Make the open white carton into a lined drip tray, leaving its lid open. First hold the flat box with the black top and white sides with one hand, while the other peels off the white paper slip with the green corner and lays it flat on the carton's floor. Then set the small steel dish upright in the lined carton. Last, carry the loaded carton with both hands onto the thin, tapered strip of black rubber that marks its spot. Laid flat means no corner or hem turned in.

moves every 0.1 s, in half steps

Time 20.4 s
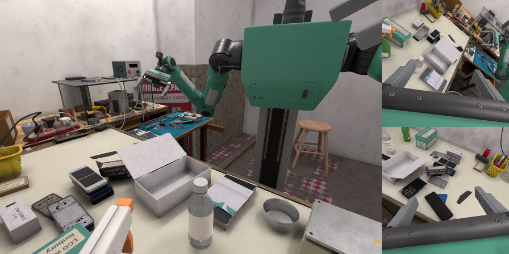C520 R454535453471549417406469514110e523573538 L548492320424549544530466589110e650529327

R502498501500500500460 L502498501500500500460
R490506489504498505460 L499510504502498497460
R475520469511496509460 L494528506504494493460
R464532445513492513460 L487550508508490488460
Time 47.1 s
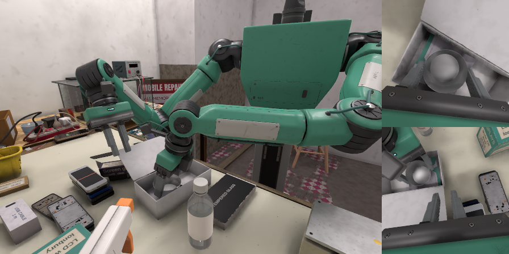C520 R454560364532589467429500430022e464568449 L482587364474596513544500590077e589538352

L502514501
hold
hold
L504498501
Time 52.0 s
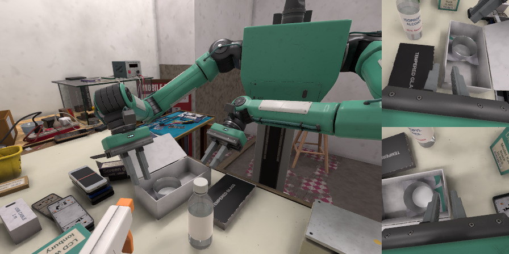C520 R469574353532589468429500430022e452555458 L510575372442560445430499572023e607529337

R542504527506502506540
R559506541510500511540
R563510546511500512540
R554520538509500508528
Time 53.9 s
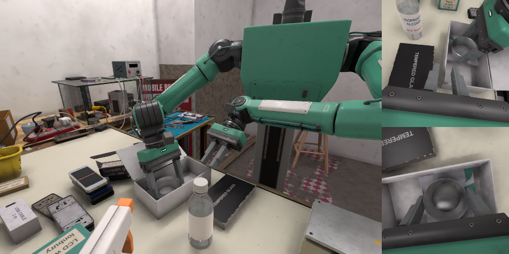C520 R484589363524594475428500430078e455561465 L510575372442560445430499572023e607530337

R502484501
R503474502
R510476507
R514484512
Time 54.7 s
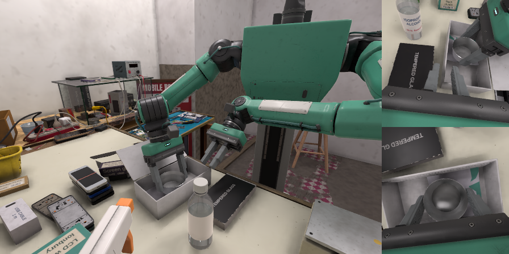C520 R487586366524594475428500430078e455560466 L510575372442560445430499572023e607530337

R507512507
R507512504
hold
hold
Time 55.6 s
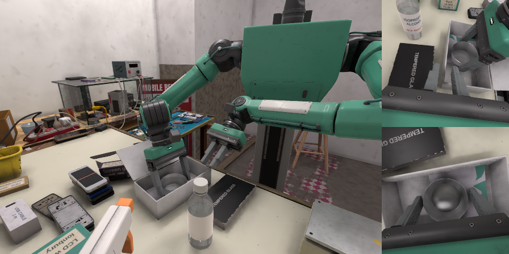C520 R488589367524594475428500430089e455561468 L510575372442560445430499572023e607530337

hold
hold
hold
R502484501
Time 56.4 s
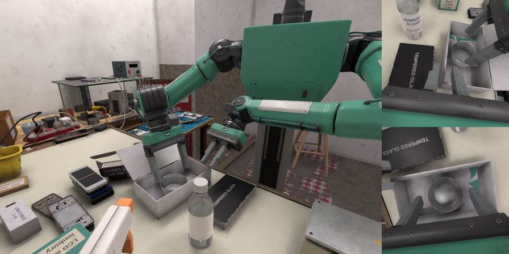C520 R486578367524594475428500430089e453558466 L510575372442560445430499572023e607530337

R456464464493500496460
R440482449491500492460
R439492443490500489460
R448496452489498491473
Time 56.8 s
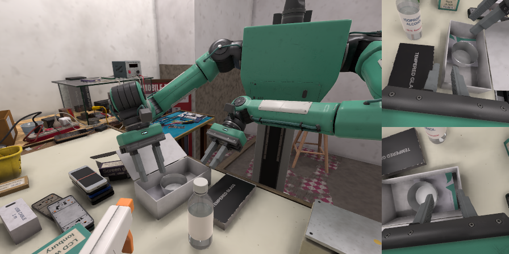C520 R474574357531590469428501430034e452556461 L510575372442560445430499572023e607530337

R462498463492500495500
R475498479495500497500
hold
hold
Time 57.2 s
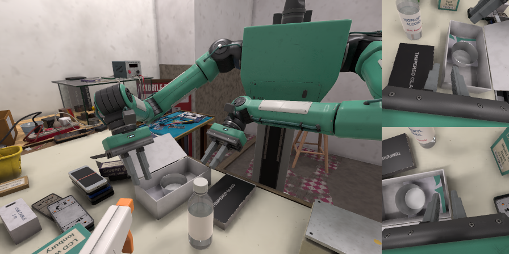C520 R469574353533588467429500430022e453556458 L510575372442560445430499572023e607530337

hold
hold
R504514498 L497510498498500499500e488482500
R508530495498500499500 L490520493e478466500
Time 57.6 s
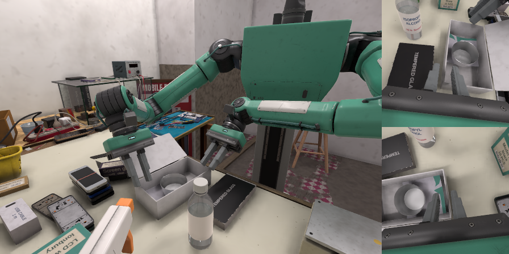C520 R470577352533588467429500430022e453557458 L510576371442560444430500572023e606528337

R509538494 L487526491498500499500e475462502
R508536495 L489526491498500499500e476466504
R508532495 L494524491e481474504
R507524497 L496520495e485484505
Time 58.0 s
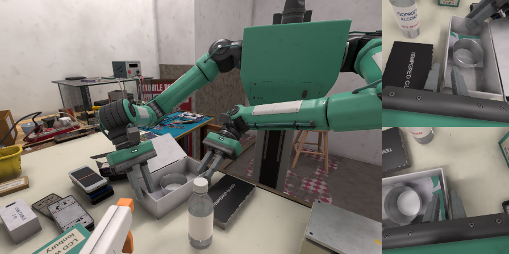C520 R471584351534588466429500430022e455560459 L507582369443560444430501572023e601521338

R506512499 L499510497
hold
hold
R502496501499500502478 L502498501500500500477
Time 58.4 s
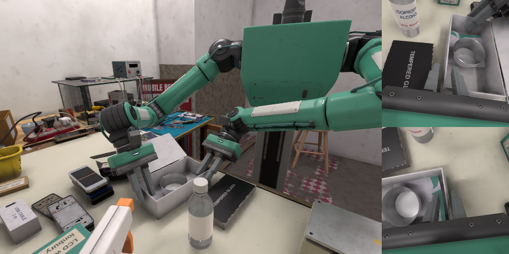C520 R471586351533588466429500430021e456561459 L507583369443560444430501572023e601520338

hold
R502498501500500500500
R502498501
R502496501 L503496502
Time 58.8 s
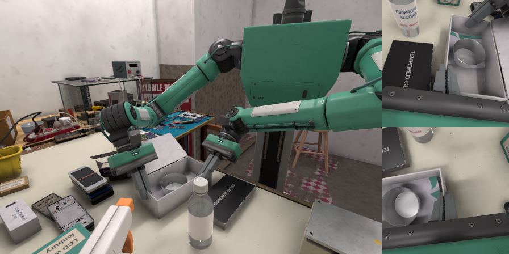C520 R471585351533588466428500430002e456561459 L507583369443560444430501572003e600520338

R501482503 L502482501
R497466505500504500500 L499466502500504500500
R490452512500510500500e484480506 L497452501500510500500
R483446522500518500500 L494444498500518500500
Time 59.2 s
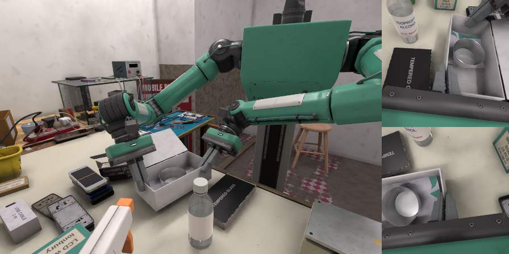C520 R469578353532588464425500434004e454558460 L506576369441560447434501575005e601516336

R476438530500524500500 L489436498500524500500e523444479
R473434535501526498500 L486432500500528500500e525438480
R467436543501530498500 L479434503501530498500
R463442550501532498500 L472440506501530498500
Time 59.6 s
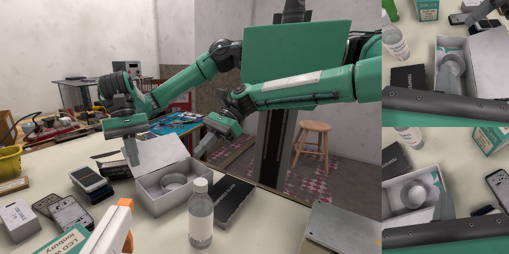C520 R463565361524588459413501451000e449553467 L502563369432561460450501587000e606504333

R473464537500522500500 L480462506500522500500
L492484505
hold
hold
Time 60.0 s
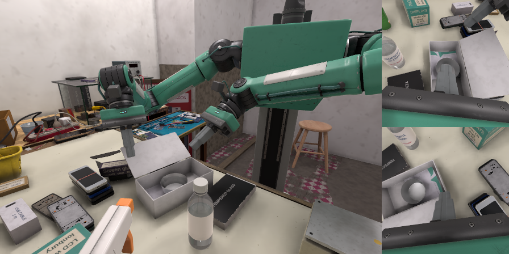C520 R460563364522588457410501457000e448550472 L500559369429561465457501590000e608500332

hold
hold
R516516487502490501522 L516516501500492500522
R530536469502480504500 L531538501501484503500
R539550459504474505500 L542554501501478503500e497552505
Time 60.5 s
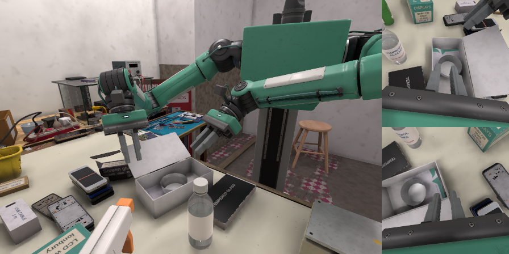C520 R463567361524588460413501450022e449552468 L502563370431561461452501588022e608505332

R540552457504474505500 L545558501501474503500e496554507
R534550467502480504500 L537554502501478503500e495548508
R521544478501488503500 L523548498499484502500
R512542489502494501500 L508540495
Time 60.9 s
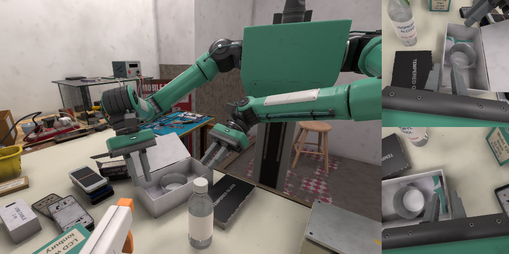C520 R469577353527590465421500438022e453556460 L510575369437560451439500579022e607515333

R509542494 L495536492500496500500
R506538494 L492532490
R507534497 L491528492
R506518499 L495516497
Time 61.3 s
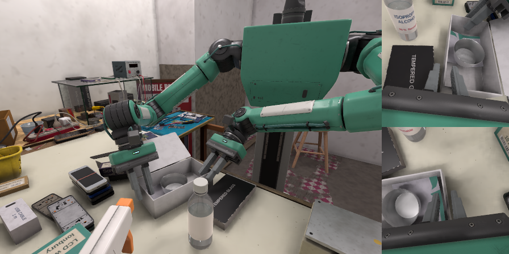C520 R470586352527590466422500437022e455560460 L508583367438560450437500578022e606520335

hold
R502498501
R502498501499500502478 L504498501500500500478
L503498499
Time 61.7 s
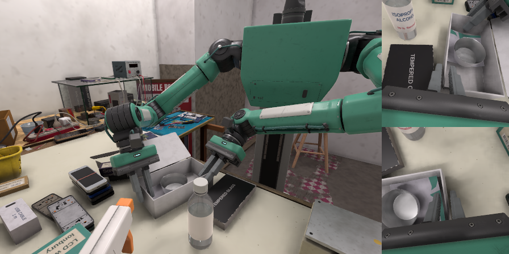C520 R470587352527590466422500437019e455560460 L508583367437560450437500578015e606520335

hold
hold
hold
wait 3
R504494501 L500496500
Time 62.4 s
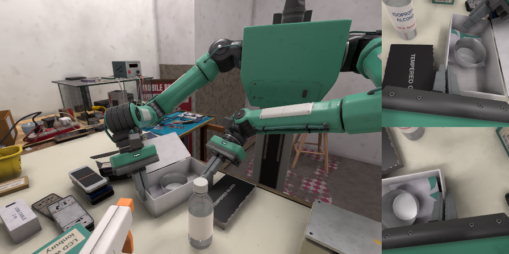C520 R470587352527590466422500437002e455560460 L508583367438560450437500578003e606520335

R502482501 L500482500500502500500e497482498
R499466504500504500500 L500466500500504500500
R494454513500510500500 L494454501500510500500
R487446520500514500500 L491446499500516500500
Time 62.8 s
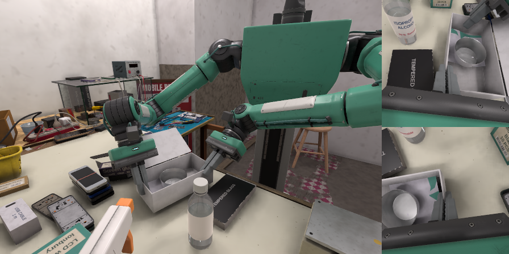C520 R469582353526590465420500440002e454558460 L507578367436560452440500580003e607516333

R480440527500520500500 L486438500500520500500
R476434532500524500500 L483432501502524501500e520438484
R474436540500526500500 L478434505502528501500
R467440547500528500500 L471438507500528500500
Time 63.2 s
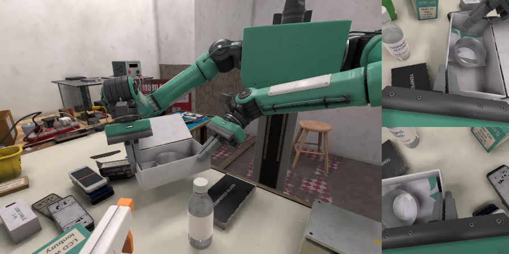C520 R464569359520590462411501454002e450554466 L504565367429561464454500589003e611504331

R459450559500530500500 L460448517500530500500
R452462569501532498500 L451458523500532500500e486460507
R446478579501532498500 L442474534502532501500e472468513
R443490584500530500500e504486586 L435486541502532501500e459478519
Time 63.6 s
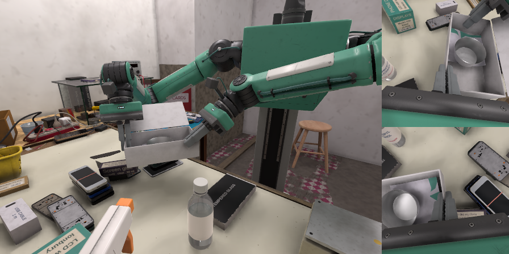C520 R453561373512590458403502476002e447547482 L494557371424562481476500597003e608494332

R440498588500530500500e530534567 L432494546502532501500e450486525
R442502589501530498500e549566549 L431498548500532500500e444484530
R443504591501532498500e555566541 L428500548502532501500e440480537
R444504593503532499500e552556537 L428500551502532501500e435474544
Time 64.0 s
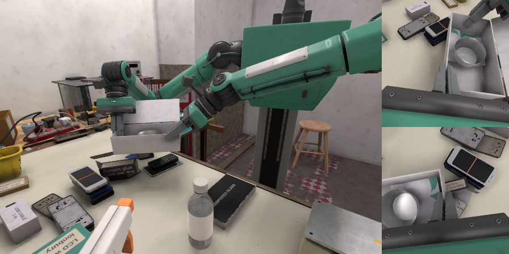C520 R440561391503590456400503498002e455556495 L479557381422563499499500600003e597489338

R447504592501532498500e547546533 L428500551502532501500e429464554
R449504589501530498500e542538530 L428500551502530501500e428466563
R455504580502528497500e537530524 L433500547502528501500e432480561
R460504572504524498500e530522520 L438500543502524501500e444506549
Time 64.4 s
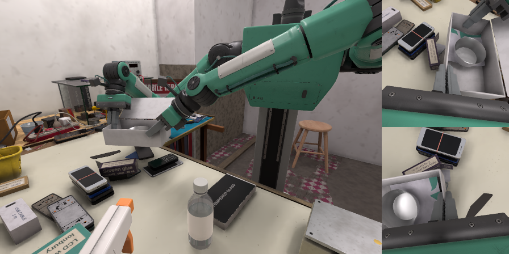C520 R428562410494590457402504520002e464565502 L464557391425564517521499598003e583481350

R464506570503524499500e530520520 L440500540501522503500e456554531
R464510570501524498500e529520521 L437504542501522503500
R467512565501524498500e526516519 L443506539501522503500
R476512551503518499500e519512515 L455508535502518504500e475612524
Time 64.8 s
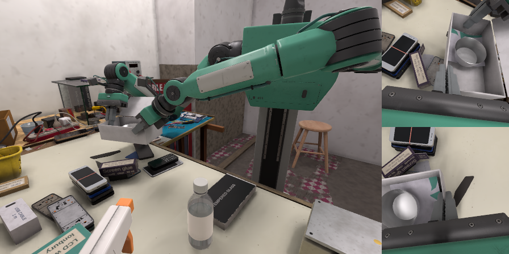C520 R420563422488590458407504535002e471569506 L453558398429565528536499593003e576497355

R487508535503512499500 L473506523502510504500e488600518
R497504515 L488502511e498566511
L498498503503500502500e498530506
hold
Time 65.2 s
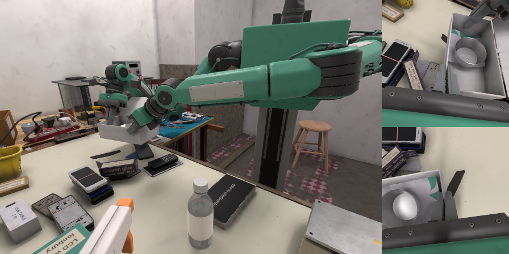C520 R417564428485590460410504542002e472570508 L448559402431565533542498591003e574509358

hold
hold
R504506501 L501502503
R504518501e501516498 L501514503e498524503
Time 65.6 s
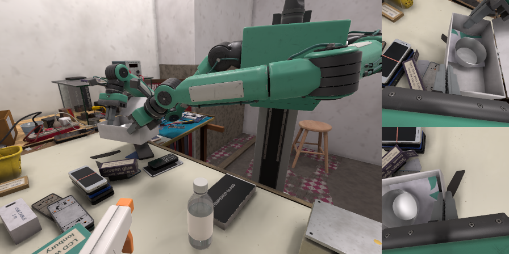C520 R417564428485590460410504543002e472570508 L447560402432565534543498590003e574509358

R504532501e499530497 L502528501e499538502
R506540499e498538499 L502534501e499544502
R506532499e498532499 L502528501e499538502
R506516502e498516499
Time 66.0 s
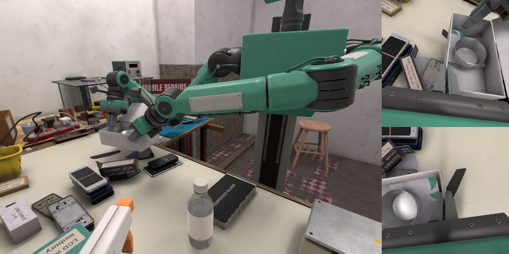C520 R417571428485590460410504543002e473577508 L447567401432565534543498590003e574516358

hold
hold
hold
L502500501
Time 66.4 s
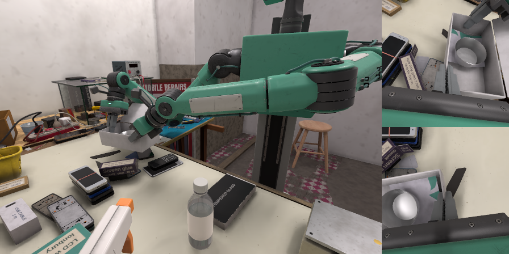C520 R417571429485590460410504543002e473577508 L448567402432565534543498590003e574517358

R506506499 L502500501
R506518499 L502512501
R506532499 L503528502
R507542500 L503538502e500542507
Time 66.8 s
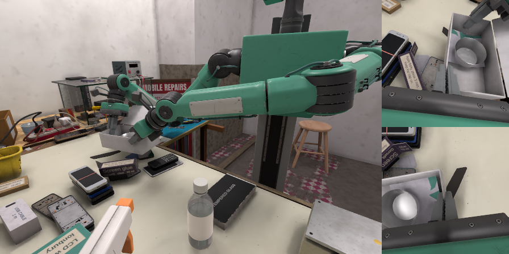C520 R417575428485590460410504543002e474579508 L448570401432565534543498590003e574519358

R507544500 L503540502e499546509
R507540500 L503536502e502542508
R506534499 L503530502e502536508
R506528499 L502524501e502534508
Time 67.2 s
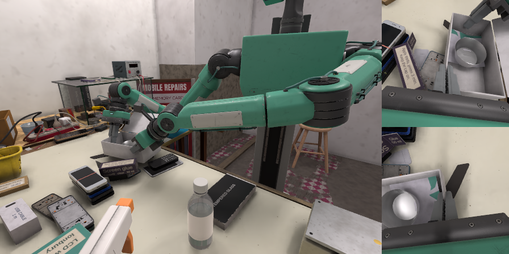C520 R417582428485590460410504543002e478581509 L448578401431565534543498590003e575526359

R504524501501498498520 L501520503501498503518e501532510
R504516501 L501512503
R504508501
hold
